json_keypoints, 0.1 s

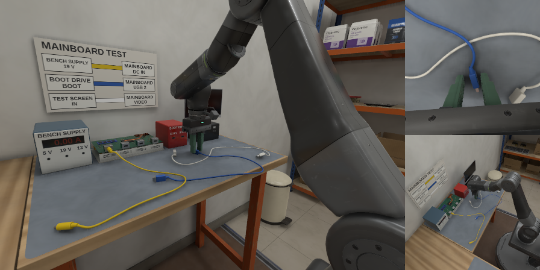R 618 -105 21, 0 0 -100, -15 99 0, 26. Base. Camera 68 310 263, 75 -61 -26, -62 -78 3
{"arm": {"points": [618.7, -105.7, 141.3, 622.0, -128.1, 21.2, 615.0, -82.4, 21.4]}, "base": [0.0, 0.0, 0.000]}

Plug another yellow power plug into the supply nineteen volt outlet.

{"arm": {"points": [617.5, -102.7, 164.4, 620.8, -125.0, 44.3, 613.4, -79.4, 44.5]}}
